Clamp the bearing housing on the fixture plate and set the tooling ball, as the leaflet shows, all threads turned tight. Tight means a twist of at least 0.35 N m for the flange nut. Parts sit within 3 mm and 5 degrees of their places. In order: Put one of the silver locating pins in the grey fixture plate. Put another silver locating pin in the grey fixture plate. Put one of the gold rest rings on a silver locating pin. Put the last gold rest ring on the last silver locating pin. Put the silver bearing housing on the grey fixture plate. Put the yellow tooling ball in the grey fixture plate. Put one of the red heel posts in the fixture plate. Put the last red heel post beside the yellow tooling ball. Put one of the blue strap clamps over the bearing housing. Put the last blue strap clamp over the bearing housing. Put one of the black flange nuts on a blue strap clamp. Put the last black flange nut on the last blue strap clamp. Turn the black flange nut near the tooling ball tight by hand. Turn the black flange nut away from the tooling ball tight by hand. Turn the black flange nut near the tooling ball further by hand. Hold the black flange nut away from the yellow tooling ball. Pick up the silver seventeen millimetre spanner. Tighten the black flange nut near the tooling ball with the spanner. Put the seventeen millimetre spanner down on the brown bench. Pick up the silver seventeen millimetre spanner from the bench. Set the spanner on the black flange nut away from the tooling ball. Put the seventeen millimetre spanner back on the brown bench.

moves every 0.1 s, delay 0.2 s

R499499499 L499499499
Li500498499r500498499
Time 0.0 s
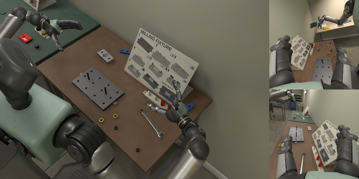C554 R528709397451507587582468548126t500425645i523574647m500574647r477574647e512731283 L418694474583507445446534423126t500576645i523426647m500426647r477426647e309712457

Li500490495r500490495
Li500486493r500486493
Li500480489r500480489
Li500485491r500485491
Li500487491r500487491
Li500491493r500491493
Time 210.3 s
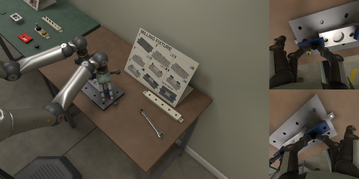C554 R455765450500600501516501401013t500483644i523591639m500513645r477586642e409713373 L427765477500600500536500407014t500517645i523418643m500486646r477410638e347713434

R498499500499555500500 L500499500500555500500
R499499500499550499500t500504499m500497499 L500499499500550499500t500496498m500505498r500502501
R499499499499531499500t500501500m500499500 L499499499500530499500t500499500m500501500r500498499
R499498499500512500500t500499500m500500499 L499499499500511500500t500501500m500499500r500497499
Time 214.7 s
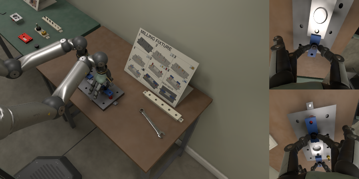C554 R455765450500600501424500435017t500481645i523583642m500516646r477587641e410708379 L427765477500600500440500420018t500519645i523410639m500484646r477414642e348711436

Rt500496500 Lt500504500
R499498499t500498500i500502499r500502499 Lt500503500m500499500r500498499
R499497499500498500500i500510494m500502500r500508494 L499498499500499500500t500501500i500494496m500499500r500492494
R499495499500495500500i500513491m500502500r500509493 L499496499500495500500i500495496r500490493
R500496498500477499500i500512491 L499497500500477500500i500491492r500493494
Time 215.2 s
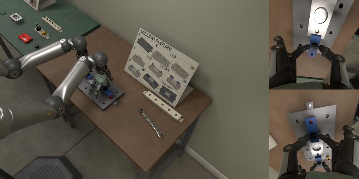C554 R455765450500600501425500434022t500478645i523584642m500518646r477588641e410708379 L427765477500600500440500420024t500522645i523410639m500481646r477412641e348711436

R500498498500457499500i500510492r500507495 L499498500500457500500i500493494m500499501r500496497
R499499498500447500500 L498499499500447500500i500493494r500493494
R500498499501445500500r500511491 L498499498500445500500i500495496m500499500
R500499499501446500500i500502498r500508493 L499499499500446500500
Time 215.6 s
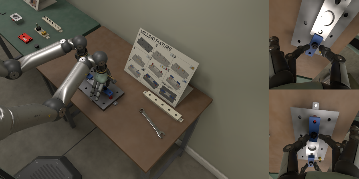C554 R455764450500600500452500412024t500478645i523598633m500520646r477592638e411710376 L427764478500600500471500404025t500523645i523402633m500480646r477404635e348711435

R500499499501445500500r500504496 L499499499500445501500r500497497
R499499499500446500500r500502498 L499499499500446501500
R499499499500446500500 L499499499501446500500r500496497
R499499500501446501500 L499499499501446500500
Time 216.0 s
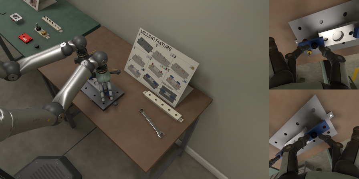C554 R455764450500600500543500410024t500478645i523602629m500520646r477601630e410713373 L427764477500600499561499421025t500523645i523397629m500480646r477400632e347712434

R499499500501446501500 L499499499500446501500r500497497
R499499500501446500500 L499499499500446501500r500499499
R500500499501445500500t500502500m500499500 L499499499500445500500t500498500m500501500e508494501
R499499499501445500500t500505500m500496500 L499499498500445500500t500495500m500504500
